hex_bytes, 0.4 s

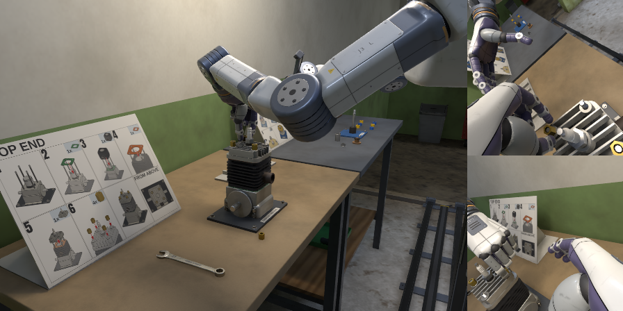R 101 217 1153, -15 57 -81, -98 0 19, 96, tips 15 -20 119, 21 114 120, 4 115 121, -13 115 118, -28 112 97. L 30 256 1027, 0 100 0, -59 0 -81, 6, tips 11 -33 124, 21 -63 125, 6 -45 69, -10 -41 62, -22 -41 57. Base. Camera 469, 0 29 96, 100 0 0

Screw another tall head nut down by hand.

800800800800800800000800800800800800800800800800800800800800800800800800800800800800FFF81473C7DA8178C07D8800800800800800800800800800800800800
